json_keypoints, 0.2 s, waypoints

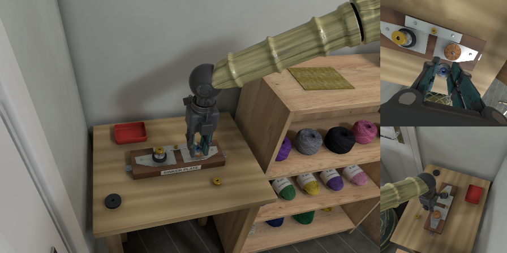R 699 -108 925, 1 -1 -100, -29 -96 0, 28. Base. Camera 242 250 1512, 61 -43 -66, -52 -85 7
{"arm": {"points": [698.7, -107.2, 1045.3, 706.4, -84.8, 925.2, 692.4, -131.0, 925.4]}, "base": [0.0, 0.0, 0.000]}

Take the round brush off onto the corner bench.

{"arm": {"points": [663.4, -78.1, 1025.1, 670.4, -57.2, 905.0, 657.2, -100.8, 905.2]}, "base": [0.1, 0.0, 0.000]}
